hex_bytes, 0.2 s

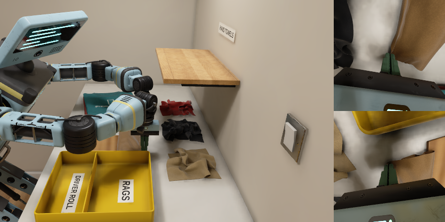R -58 640 1076, 0 100 2, -99 0 -10, 1. L -85 641 1284, -1 100 1, -99 -1 -10, 2. Base. Camera 661, 2 40 92, 100 -5 0

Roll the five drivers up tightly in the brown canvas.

8008048137F07FE800F6180380880C800800800F5A800800800
